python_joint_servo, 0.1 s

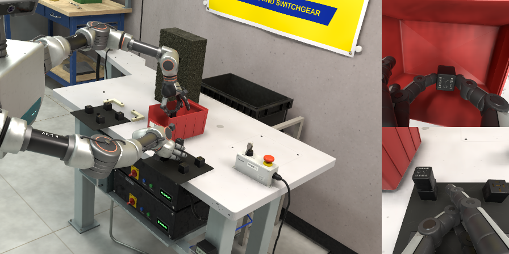R joints 68 -15 -89 52 -140 28 -57, 608 327 42, 51 68 -53, 80 -60 2, 0, tips 0 25 136, 23 9 155, 0 33 155, -23 9 155. L joints 101 73 -113 76 -87 71 -132, 561 574 107, 14 5 -99, -69 -71 -14, 21, tips 0 21 144, 23 -78 145, 0 -18 146, -23 -77 145. Torso joints 708. Base. Camera 631 -1261 921, 1 90 -43, 99 4 12
right.servo_j([1.180, -0.255, -1.559, 0.908, -2.439, 0.484, -0.993])
right.gripper.move(0.000)
right.move_thumb(0.000, 0.025, 0.136)
right.move_index(0.023, 0.009, 0.155)
right.move_middle(0.000, 0.033, 0.155)
right.move_ring(-0.023, 0.009, 0.155)
left.servo_j([1.757, 1.269, -1.966, 1.322, -1.517, 1.234, -2.296])
left.gripper.move(0.021)
left.move_thumb(0.000, 0.021, 0.144)
left.move_index(0.023, -0.078, 0.145)
left.move_middle(0.000, -0.018, 0.146)
left.move_ring(-0.023, -0.077, 0.145)
torso.move(0.708)
base.move(0.000, 0.000, 0.000)

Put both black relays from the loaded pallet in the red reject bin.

right.servo_j([1.169, -0.272, -1.578, 0.848, -2.374, 0.456, -1.042])
right.move_thumb(0.000, 0.032, 0.130)
right.move_middle(0.000, 0.019, 0.155)
right.move_ring(-0.023, 0.011, 0.156)
left.servo_j([1.669, 1.245, -1.973, 1.286, -1.506, 1.143, -2.305])
left.gripper.move(0.006)
left.move_thumb(0.000, -0.008, 0.130)
left.move_middle(0.000, 0.022, 0.122)
left.move_ring(-0.023, -0.077, 0.146)
torso.move(0.707)
